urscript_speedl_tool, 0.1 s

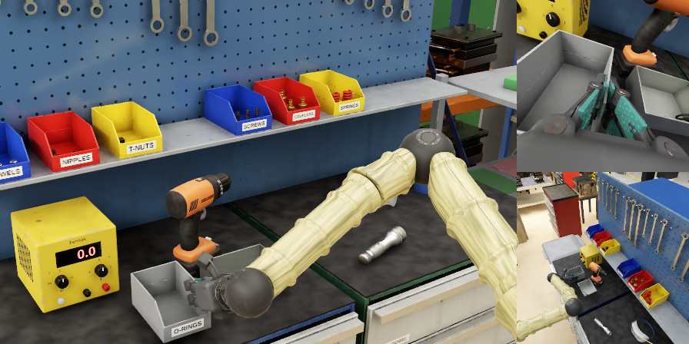R -111 815 1292, -48 47 74, 84 0 54, 3. Camera 877, 1 39 92, 100 -2 0

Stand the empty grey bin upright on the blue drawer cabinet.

speedl(in_tool([-0.006, -0.002, 0.004, 0.00, 0.00, 0.00]), a=5)
rq_move(254)
